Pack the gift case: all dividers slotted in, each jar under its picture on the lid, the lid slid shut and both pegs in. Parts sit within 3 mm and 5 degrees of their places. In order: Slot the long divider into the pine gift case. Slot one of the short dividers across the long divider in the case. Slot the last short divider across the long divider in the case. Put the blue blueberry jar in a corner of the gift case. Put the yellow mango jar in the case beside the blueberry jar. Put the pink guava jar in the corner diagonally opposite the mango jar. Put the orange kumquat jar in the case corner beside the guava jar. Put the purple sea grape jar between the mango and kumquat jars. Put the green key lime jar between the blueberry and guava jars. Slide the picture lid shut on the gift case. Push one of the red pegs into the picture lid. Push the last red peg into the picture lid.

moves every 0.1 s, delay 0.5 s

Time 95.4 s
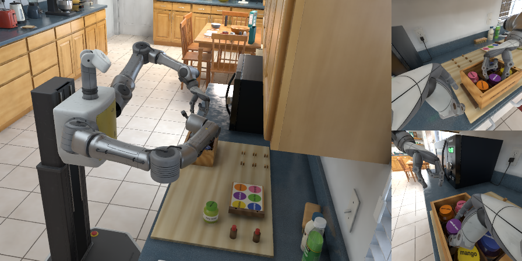C526 R513707634467584543579500561026t514521634i517578635m507548570r489545562e483668514 L515693677487591461405500532024t514477634i516421636m507453580r489457572e431639759

Rm500500501r500500501
Rm500500502r500500501
R501491497r500500501
R505478491e498488497
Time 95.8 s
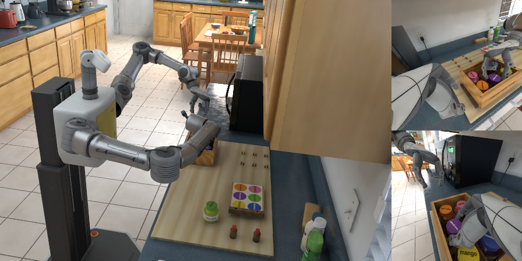C526 R513707634467584543579500561025t514522634i516579635m507547578r489544569e483668514 L515693677487591461405500532024t514477634i516421636m507453580r489457572e431639759

R505467486500501500500t499496500i500504500e496481494
R502462484500503500500e494480491
R500468475500508500500
R499484460500514500500
R498496449500517500500
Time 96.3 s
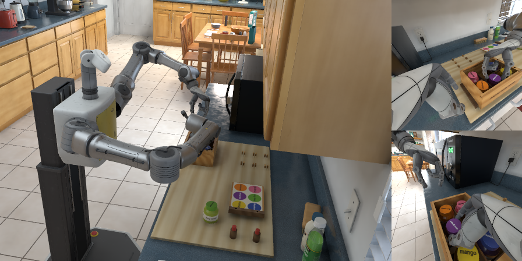C526 R513706633467584543579500561025t514522634i516579635m507547580r489544571e483668513 L515693677487591461405500532024t514477634i516421636m507453580r489457572e431639759

R498501445499519500500
R498501445499519501500
R499501446499519501500e464484467
R499502446498519500500
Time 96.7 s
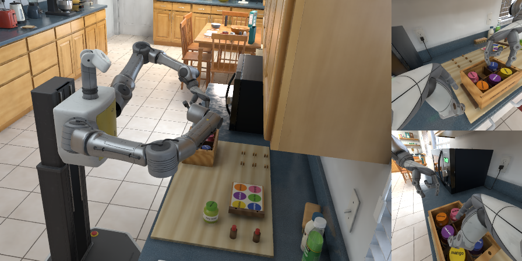C526 R515692626469584545583500556031t513518634i516583635m507547580r489544571e480658508 L515693677487591461405500532024t514477634i516421636m507453580r489457572e431639759

R498501445498519500500
R498501446499518500500
R499501446499518500500
R499501446498519501500
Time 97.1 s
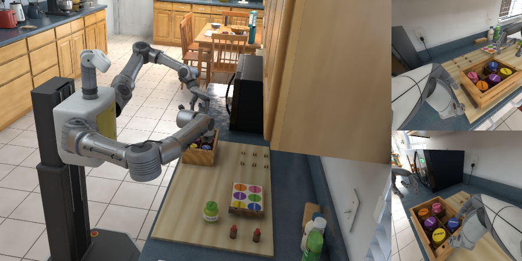C526 R516691604483584551595500532031t513518634i516583635m507547580r489544571e466652490 L515693676487591461405500532024t514477634i516421636m507453580r489457572e431639759

R499501446498519501500
R499501446499519500500e466492486
R498501447499519500500
R498501447498519500500
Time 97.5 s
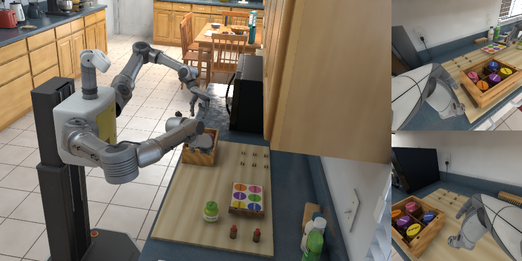C526 R517692582497585553600500505031t513518634i516583635m507547580r489544571e450647478 L515693677487591461405500532024t514477634i516421636m507453580r489457572e431639759

R499502446498519501500
R500501447499519501500
R499501447499519500500
R499501448498519500500
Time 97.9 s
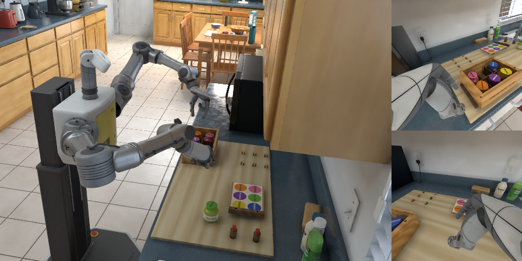C526 R519693559511585551597501477031t513518634i516583635m507547580r489544571e435644469 L515693676487591461405500532024t514477634i516421636m507453580r489457572e431639759

R499501449498519500500
R500501457499516500500
R500501469499511500500
R500500481499507500500
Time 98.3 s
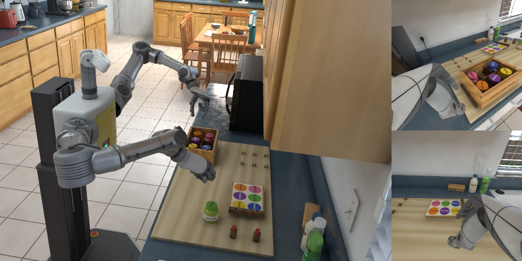C526 R520694536524586545587501451031t513518634i516583635m507547580r489544571e422643465 L515693676487591461405500532024t514477634i516421636m507453580r489457572e431639759

R499500488499505500500
R499499493
hold
hold
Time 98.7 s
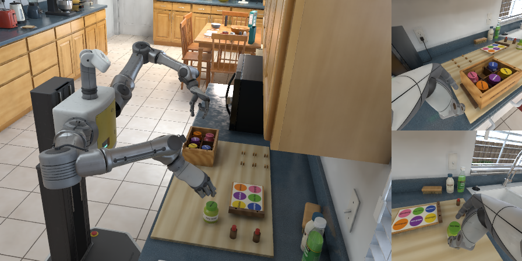C526 R521694515535586536571500430031t513518634i516583635m507547580r489544571e414643463 L515693676487591461405500532024t514477634i516421636m507453580r489457572e431639759

hold
hold
hold
R499499501
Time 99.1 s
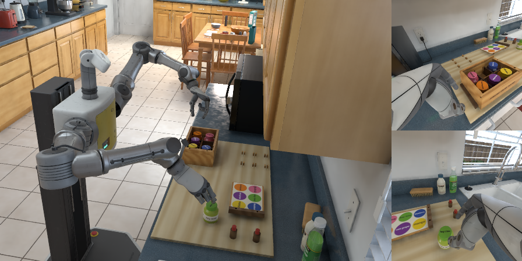C526 R521695508538586533566500425031t513518634i516583635m507547580r489544571e413643463 L515693676487591461405500532024t514477634i516421636m507453580r489457572e431639759

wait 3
R503510504e510500502
R508521507500501500500
R510523508
R509521507
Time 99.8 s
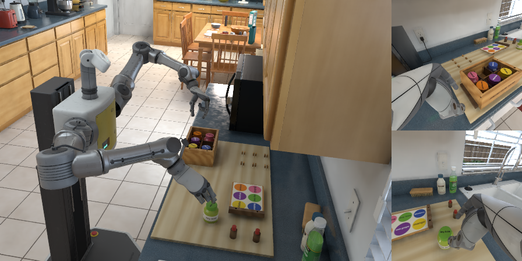C526 R521695508538587533566500425031t513518634i516583635m507547580r489544571e413643463 L515693676487591461405500532024t514477634i516421636m507453580r489457572e431639759

R507518507500500500500
R505514505
R502508503
hold
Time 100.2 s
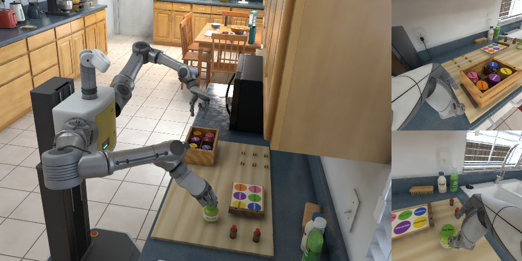C526 R524700510538587533566500424031t513518634i516583635m507547580r489544571e416643463 L515693676487591461405500532024t514477634i516421636m507453580r489457572e431639759

hold
Rt500503500i500498500
Rt501506500i500495500
Ri500495500
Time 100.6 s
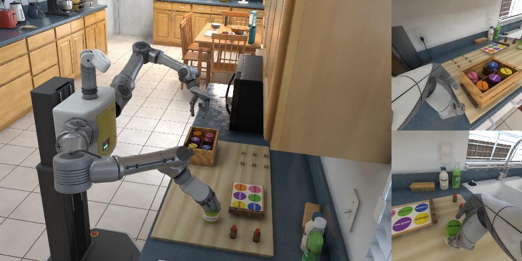C526 R527708513538587533565500424031t513518634i516583635m507547580r489544571e422646464 L515693676487591461405500532024t514477634i516421636m507453580r489457572e431639759

Rt501504500i500495500
Rt500498500i500495500
Ri500495500
Rt500501500i500499500
Rt501510499i501492498m500500499r500500499
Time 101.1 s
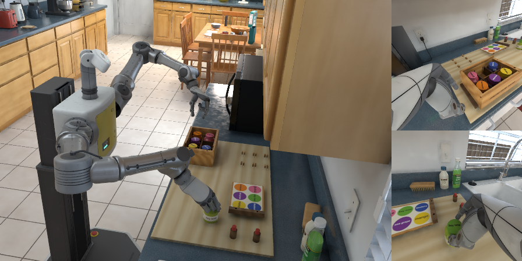C526 R527708513538587532565500424026t514522634i516580635m507547580r489544571e423647464 L515693676487591461405500532024t514477634i516421636m507453580r489457572e431639759

Rt502517497i502485496m500500496r500500497
Rt501521495i502481494
R499496500t501519496m500500497r500500497
R499483501t501520496i502481495m500500497r500500497
R499469505t501520495i503481495m500500497r500500497
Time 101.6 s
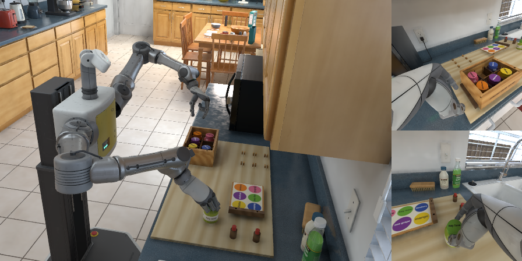C526 R527708513538587532565500424024t514521634i516576636m507547580r489544571e423647464 L515693676487591461405500532024t514477634i516421636m507453580r489457572e431639759

R499466521500502500500t501521495m500500497r500501497
R499471539500504500500t501520495m500500497r500501497
R501479551500505500500t501520495m500500497r500501497e540489517
R501486555500505500500t501520495m500500497r500501497e546489522
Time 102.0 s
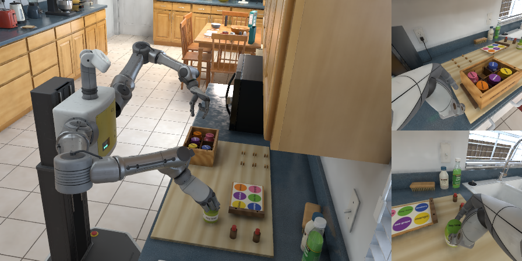C526 R527707513538587532565500424021t514524634i516574635m507547576r489544567e423647464 L515693676487591461405500532024t514477634i516421636m507453580r489457572e431639759

R501488556500505500500t501520495m500501497
R500488555500505500500t501520495r500501499
R500488554500505500500t501520495r500501499
R500489555500505500500t501520495
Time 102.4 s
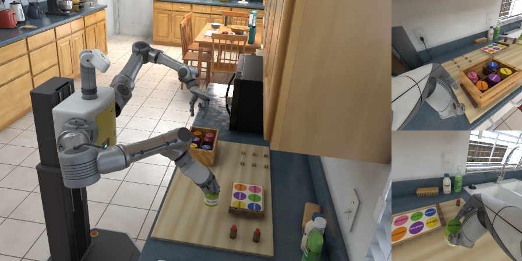C526 R527695524539587531562500422021t514524634i517574635m507547572r489545563e427643467 L515693676487591461405500532024t514477634i516421636m507453580r489457572e431639759

R500489555500505500500t501520495
R500489554500505500500t501520495
R500488554500505500500t501520495e538487551
R500488554500505500500t501520495e534486554
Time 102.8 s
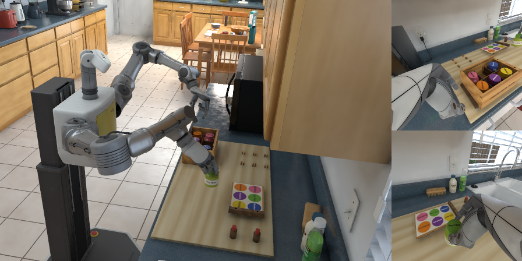C526 R527690547542586528556500417021t514524634i517574635m507548568r489546561e447639478 L515693676487591461405500532024t514477634i516421636m507453580r489457572e431639759

R500489554500505500500t501520495e526479557
R500490554501504500500t501520495e518472561
R500491554501504500500t501520495e513472563
R499493554500505500500t501520495e509475565
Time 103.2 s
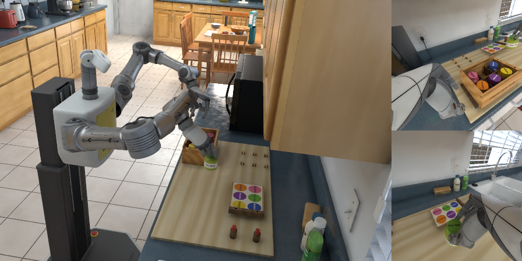C526 R527686570544587525550500413021t514524634i517574635m507548568r489546560e466635496 L515694677487591461405500532024t514477634i516421636m507453580r489457572e431639759

R499497554500505500500t501520495e508484565
R500499554500505500500t501520495e503487565
R501500552501505500500t501520495e502494562
R500500549501504499500t501520495
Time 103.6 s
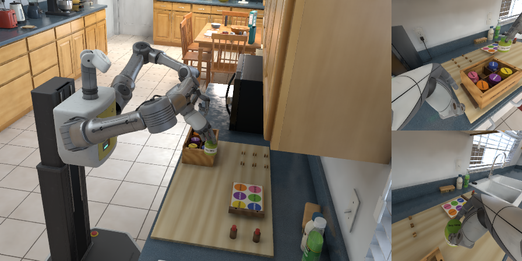C526 R527682594545587521543500410021t514524634i517574635m507548568r489546560e476625521 L515693677487591461405500532024t514477634i516421636m507453580r489457572e431639759

R499500537501503499500t501520495
R499500523t501520495
R499499509t501520495
Rt501520495
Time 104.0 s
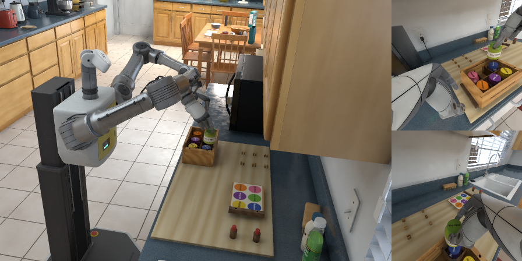C526 R527681617546587517536499407021t514524634i517574635m507548568r489546560e478617549 L515694677487591461405500532024t514477634i516421636m507453580r489457572e431639759

Rt501520495
R498498499t500520495
Rt500520495
Rt500520495
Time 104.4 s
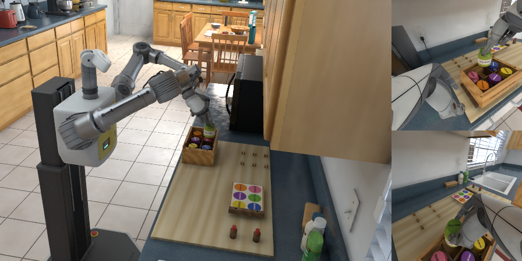C526 R527682632547587516532500405021t514524634i517574635m507548568r489546560e478618567 L515694677487591461405500532024t514477634i516421636m507453580r489457572e431639759

R499498498500501500500t500520495
Rt500520495
R498498498t500520495
Rt500520495
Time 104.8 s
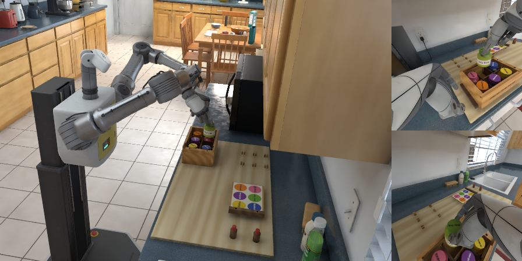C526 R527682632547587516532500405021t514524634i517574635m507548568r489546560e478618568 L515693677487591461405500532024t514477634i516421636m507453580r489457572e431639759

Rt500520495
Rt500520495
R498507499t500520495
R497522499t500520495
R497534499t500520495
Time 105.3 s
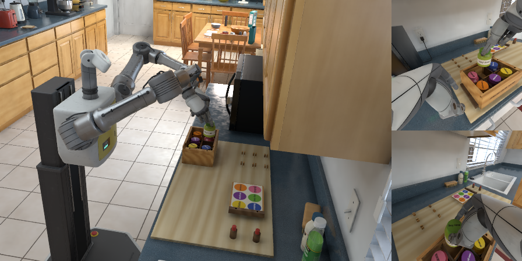C526 R527681631547587516531500405021t514524634i517574635m507548568r489546560e478618568 L515693677487591461405500532024t514477634i516421636m507453580r489457572e431639759

R497541499t500520495
R498538499t500520495
R498528499t500520495
R498520499t500520495
R498515499t500520495
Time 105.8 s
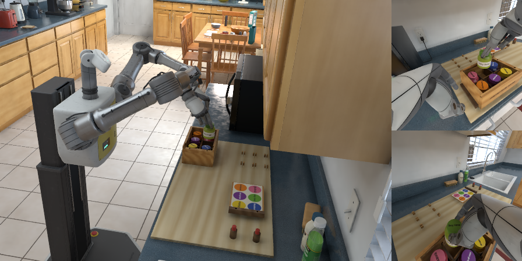C526 R527686631547587516531500405021t514524634i517574635m507548568r489546560e479620568 L515693677487591461405500532024t514477634i516421636m507453580r489457572e431639759

R498511499t500510498i501490498
Rt500500501i500499500
Rt500499500i500501500
hold
